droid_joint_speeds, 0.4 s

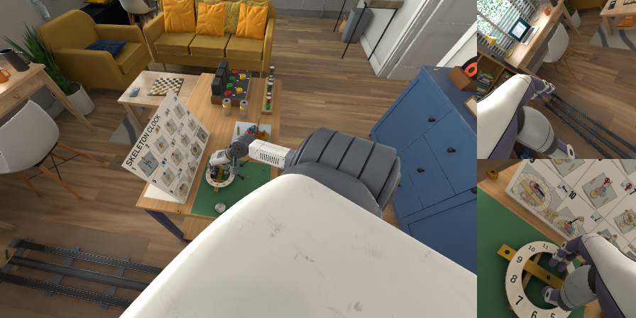R joints -11 40 -5 95 56 -46 -30, 435 -348 38, 0 0 -100, 87 48 0, 32, tips 15 24 125, 24 70 125, 6 71 125, -10 40 66, -21 39 60. L joints 95 43 -68 113 68 -98 64, 540 151 523, 0 0 -100, -100 0 0, 96, tips 15 12 123, 21 -106 124, 4 -106 125, -13 -107 122, -28 -104 102. Torso joints 866. Base. Head -52 55. Camera 95 -57 767, 36 -45 -82, -78 -62 0

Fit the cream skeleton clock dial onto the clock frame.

[0.02, -0.03, -0.03, -0.07, 0.01, 0.05, -0.05, 0.78, 0.000, 0.009, -0.001, -0.001, -0.010, -0.001, 0.000, -0.010, -0.003, 0.000, 0.000, -0.005, -0.001, -0.001, -0.004, 0.00, 0.00, 0.00, 0.00, 0.00, 0.00, 0.00, 0.00, 0.000, 0.000, 0.000, 0.000, 0.000, 0.000, 0.000, 0.000, 0.000, 0.000, 0.000, 0.000, 0.000, 0.000, 0.000, 0.000, 0.000, 0.000, 0.000, 0.00, 0.00]
